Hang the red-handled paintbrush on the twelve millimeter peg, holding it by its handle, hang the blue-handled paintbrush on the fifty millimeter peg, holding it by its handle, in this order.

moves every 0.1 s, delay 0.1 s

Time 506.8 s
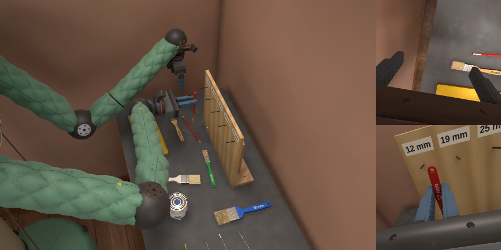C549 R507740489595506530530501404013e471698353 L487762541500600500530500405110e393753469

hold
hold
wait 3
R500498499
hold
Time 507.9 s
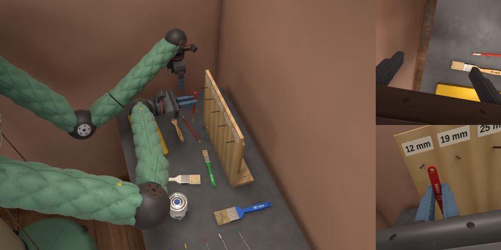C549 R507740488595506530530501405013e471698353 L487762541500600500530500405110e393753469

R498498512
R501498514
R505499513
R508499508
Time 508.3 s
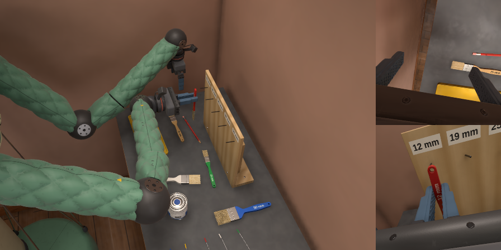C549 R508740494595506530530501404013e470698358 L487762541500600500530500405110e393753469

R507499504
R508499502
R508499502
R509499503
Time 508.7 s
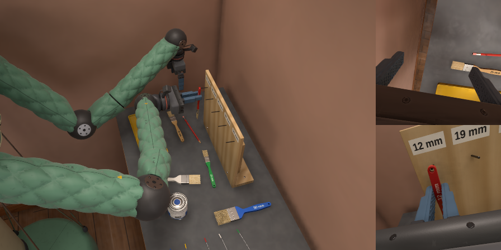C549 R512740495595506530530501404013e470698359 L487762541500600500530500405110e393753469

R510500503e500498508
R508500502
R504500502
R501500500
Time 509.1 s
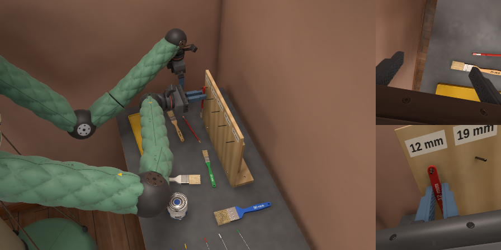C549 R516741497595506530530501405013e471697361 L487762541500600500530500405110e393753469

hold
hold
hold
R499499500500500500529
hold
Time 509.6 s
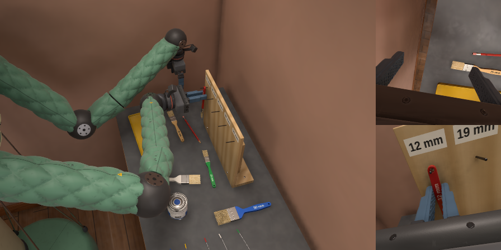C549 R516741497595506530530501405013e470697361 L487762541500600500530500405110e393753469

R499498500
hold
hold
hold
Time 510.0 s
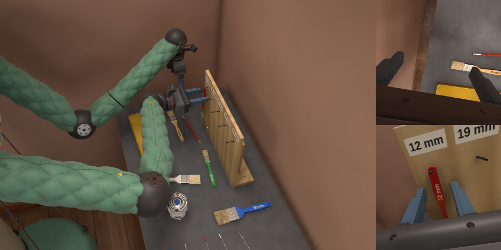C549 R516741497595506530530501405042e471697361 L487762541500600500530500405110e393753469

R494498497
R486498492
R480500479
R477503463
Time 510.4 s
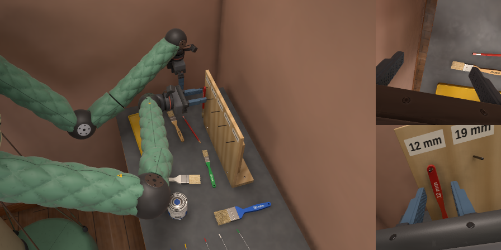C549 R512741494595507530530501405042e470698356 L487763541500600500530500405110e393753469

R482506450500500500500e498502460
R490510442500500502500e498497452
R499512441499500505500e496494448
R505513441497500509500e494492447
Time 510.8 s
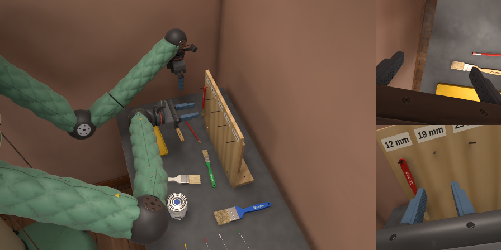C549 R507745472595509530530502405042e469697334 L486762540500600500530500405110e393753469

R509514443496500512500e493488448
R513516443496501514500e492484449
R516516446495501515500e492480453
R519516447495500517500e491479456
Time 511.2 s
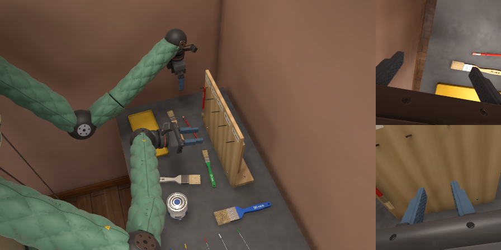C549 R512752446592528528529502404042e466690311 L487762540500600500530500405110e393753469

R523517448495500519500e492475460
R525516451494500519500
R528516453494500520500
R530516457494500522500
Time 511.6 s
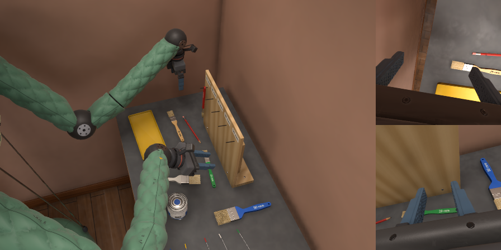C549 R523760424580554525529501404042e463678294 L487762540500600500530500405110e393753469

R533516459493500523500
R535516463492500524500
R537516469493500524500e512481516
R539514477493501523500e512502524
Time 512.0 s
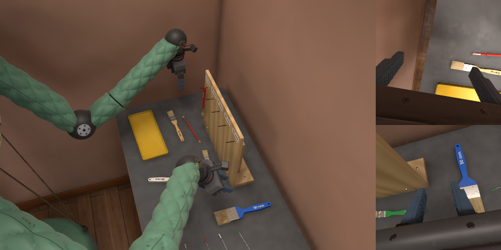C549 R539768406556581517528501404042e464667293 L487762540500600500530500405110e393753469

R540514482492501524500e513516533
R540515489492500526500e518518549
R538514496493500525500e522518564
R531513504494500521500e520520571
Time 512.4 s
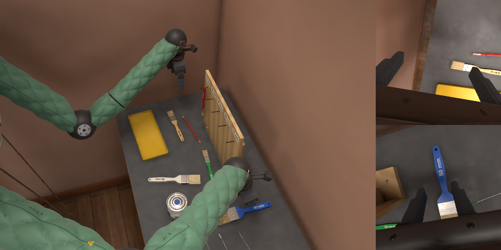C549 R558776400523597507528500404042e471672310 L487762540500600500530500405110e393753469

R521512507495500516500
R509509505496500510500
R501505501498500505500
R498501500499500502500
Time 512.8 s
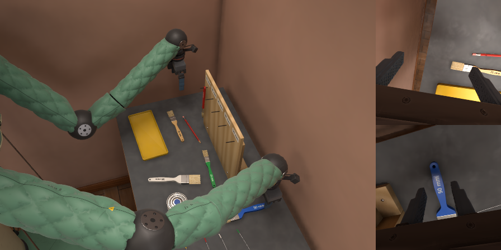C549 R567782401501600501528500404042e474677326 L487763541500600500530500405110e392753468

R498499500
hold
hold
hold
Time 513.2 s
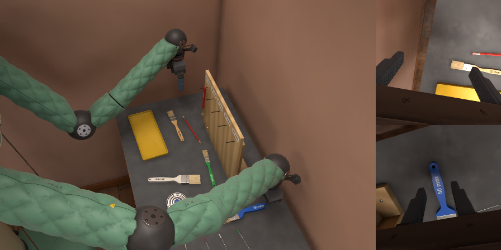C549 R567782401500600500528500404042e474677328 L486762540500600500530500405110e393753469

hold
R498498501
hold
hold
hold
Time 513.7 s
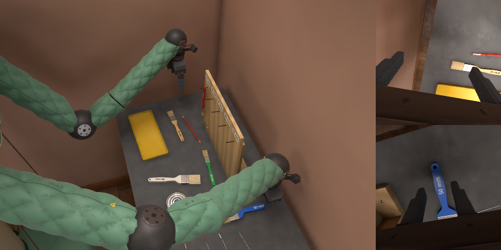C549 R567782402500600500528500404042e474677328 L487762540500600500530500405110e393753469

hold
R493510500
R487521498
R489524498
R495519499e500517520
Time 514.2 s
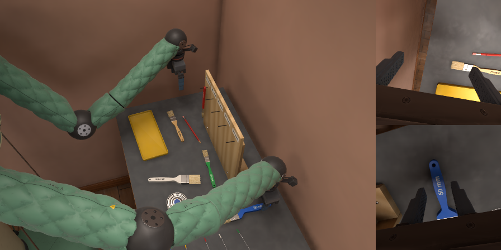C549 R564789401500600500528500404042e473681327 L487762540500600500530500405110e393753469

R497512501
R498506501500500500500
R498501500
hold
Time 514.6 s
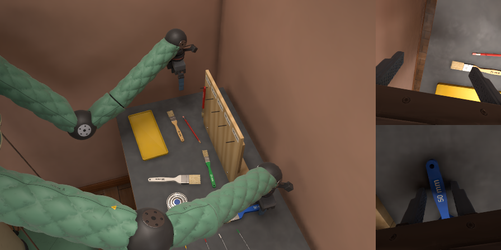C549 R563794401499600500528500404042e473683329 L487762540500600500530500405110e393753469

R499498500500500500460
R499498500500500500460
R498498501500500500460
R498498501500500500477
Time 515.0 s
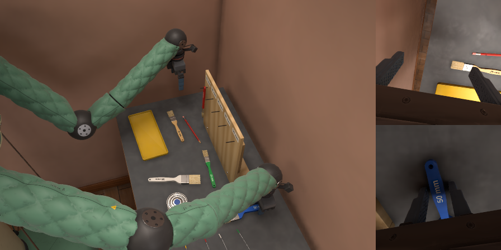C549 R563794401499600500528500404021e473683329 L487762540500600500530500405110e393753469

hold
hold
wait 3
R498490500
R497480500500500499500
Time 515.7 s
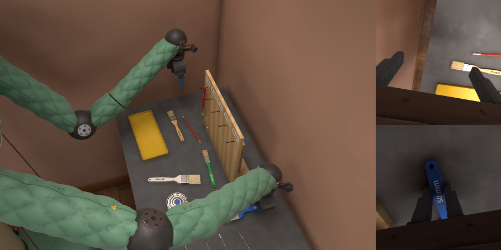C549 R563794401499600500528500404020e473683328 L487762540500600500530500405110e393753469

R494467499501500496500
R488459498502500492500e499479476
R483459497504500484500
R478465500506500478500
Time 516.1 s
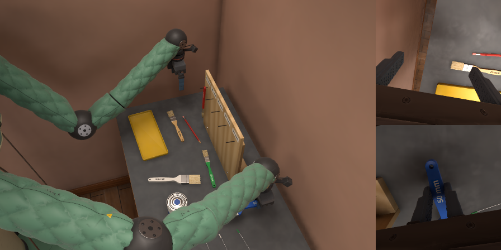C549 R560780400510599503527500404020e471671311 L487762540500600500530500405110e393753469

R475472503507499475500
R476475506508499474500
R476477509508499474500
R475477510508500474500
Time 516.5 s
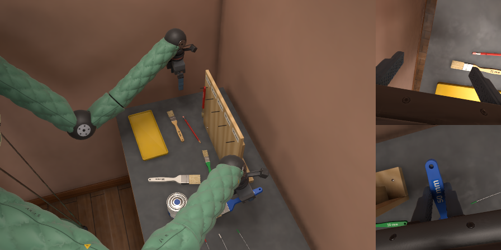C549 R550768401546587514528500404020e464668292 L486762540500600500530500405110e393753469

R475476512507500474500
R474474513507500474500
R474472516508500473500
R475472517508500472500
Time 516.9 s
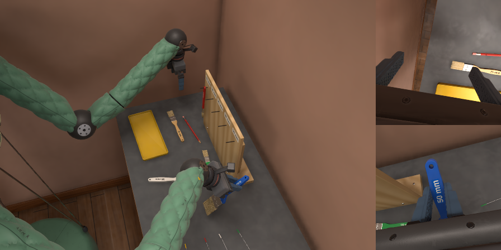C549 R539757406576561523528500404020e456677283 L487762540500600500530500405110e393753469

R475472520507499472500
R476472522507500473500
R481476523507500476500e501526516
R486481524506500479500
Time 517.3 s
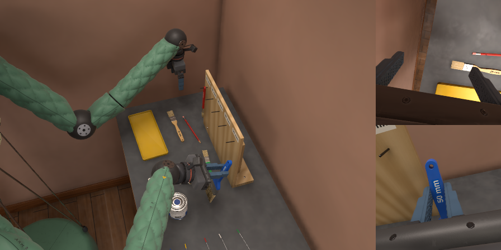C549 R529745415593524528529501404020e453689284 L487762540500600500530500405110e393753469

R495488518503501486500
R500495513501501492500
R501498506501500496500
hold
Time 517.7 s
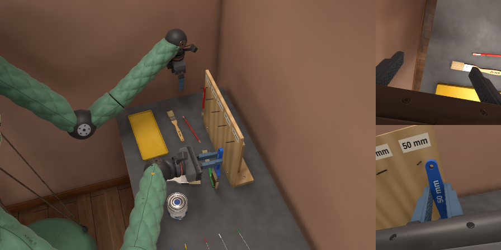C549 R527741422596505529529500404020e454694289 L487762540500600500530500405110e393753469

R499498500
R499498501
hold
hold
